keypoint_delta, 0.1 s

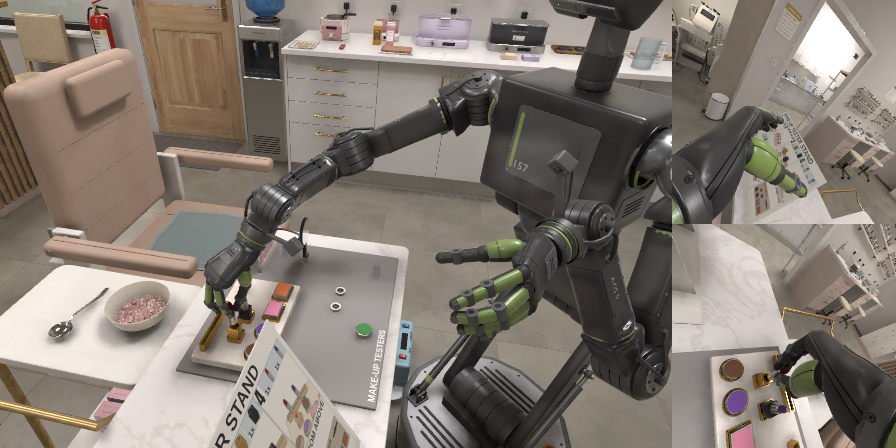R -191 623 629, -5 100 0, -79 -4 -61, 3, tips 16 38 123, 24 54 125, 6 59 125, -10 43 56, -22 42 51. L 151 359 415, -96 29 2, 7 17 98, 96, tips 15 12 123, 21 -106 124, 4 -106 125, -13 -107 122, -28 -104 102. Base. Camera 738, 1 56 83, 100 -2 0

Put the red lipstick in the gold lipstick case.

R502505501494499494502499500t502521491i498491497m499487493r500499500l501500500 L500500500500500500500500500 B500500500
